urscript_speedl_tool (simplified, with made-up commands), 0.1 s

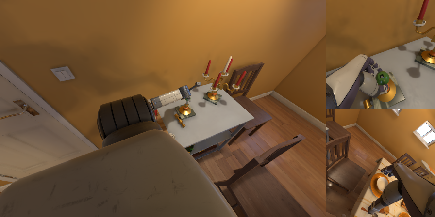R 557 279 -260, 0 100 0, 92 0 40, 96, tips 15 -12 123, 21 106 124, 4 106 125, -13 107 122, -28 104 102. L 192 646 648, 46 88 11, 33 -5 -94, 24, tips 15 -20 124, 15 -73 125, 7 -45 63, -10 -43 56, -22 -42 51. Base. Head 66 50. Camera 1600, 0 77 64, 100 0 0

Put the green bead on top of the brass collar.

right: speedl(in_tool([0.000, 0.000, 0.000, 0.00, 0.00, 0.00]), a=5)
right: rq_move(0)
right: set_thumb([0.000, 0.000, 0.000])
right: set_index([0.000, 0.000, 0.000])
right: set_middle([0.000, 0.000, 0.000])
right: set_ring([0.000, 0.000, 0.000])
right: set_little([0.000, 0.000, 0.000])
left: speedl(in_tool([-0.026, -0.003, 0.051, 0.00, 0.00, 0.00]), a=5)
left: rq_move(231)
left: set_thumb([0.000, 0.000, 0.000])
left: set_index([0.000, 0.000, 0.000])
left: set_middle([0.000, 0.000, 0.000])
left: set_ring([0.000, 0.000, 0.000])
left: set_little([0.000, 0.000, 0.000])
set_base([0.000, 0.000, 0.00])
set_head([0.00, 0.00])
